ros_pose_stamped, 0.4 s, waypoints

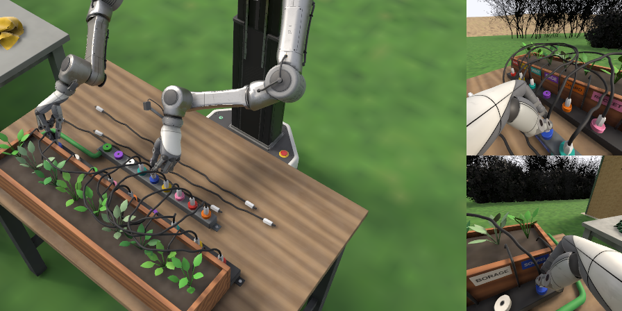R 795 -204 93, 34 41 -85, 77 -64 0, 0, tips 17 40 136, 18 58 136, 6 47 80, -11 43 72. L 694 152 92, 46 -26 -85, -51 -86 -1, 0, tips 17 -40 135, 18 -58 136, 7 -47 80, -11 -44 72. Base. Camera 1334 932 1340, -52 -38 -77, -61 79 2
right_pose: {position: {x: 0.7953, y: -0.2041, z: 0.0930}, orientation: {x: -0.870, y: -0.409, z: -0.250, w: 0.116}}
right_gripper: {position: 0.0000}
right_thumb: {thumb_x: 0.0166, thumb_y: 0.0397, thumb_z: 0.1357}
right_index: {index_x: 0.0180, index_y: 0.0581, index_z: 0.1364}
right_middle: {middle_x: 0.0064, middle_y: 0.0472, middle_z: 0.0799}
right_ring: {ring_x: -0.0107, ring_y: 0.0434, ring_z: 0.0716}
left_pose: {position: {x: 0.6938, y: 0.1517, z: 0.0921}, orientation: {x: 0.927, y: -0.253, z: 0.269, w: 0.069}}
left_gripper: {position: 0.0000}
left_thumb: {thumb_x: 0.0167, thumb_y: -0.0401, thumb_z: 0.1353}
left_index: {index_x: 0.0180, index_y: -0.0583, index_z: 0.1364}
left_middle: {middle_x: 0.0065, middle_y: -0.0470, middle_z: 0.0800}
left_ring: {ring_x: -0.0109, ring_y: -0.0436, ring_z: 0.0716}
base: {forward: 0.0000, left: 0.0000, turn_left: 0.000}

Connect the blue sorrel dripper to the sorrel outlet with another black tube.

right_pose: {position: {x: 0.7938, y: -0.2056, z: 0.0815}, orientation: {x: -0.869, y: -0.410, z: -0.252, w: 0.115}}
right_thumb: {thumb_x: 0.0236, thumb_y: 0.0853, thumb_z: 0.1112}
right_index: {index_x: 0.0267, index_y: 0.0135, index_z: 0.1089}
right_middle: {middle_x: 0.0065, middle_y: 0.0472, middle_z: 0.0759}
right_ring: {ring_x: -0.0108, ring_y: 0.0434, ring_z: 0.0673}
left_pose: {position: {x: 0.6919, y: 0.1526, z: 0.0805}, orientation: {x: 0.930, y: -0.253, z: 0.260, w: 0.065}}
left_thumb: {thumb_x: 0.0176, thumb_y: -0.0515, thumb_z: 0.1323}
left_index: {index_x: 0.0194, index_y: -0.0468, index_z: 0.1330}
left_middle: {middle_x: 0.0065, middle_y: -0.0470, middle_z: 0.0760}
left_ring: {ring_x: -0.0109, ring_y: -0.0446, ring_z: 0.0673}
base: {forward: 0.0000, left: 0.0002, turn_left: 0.000}
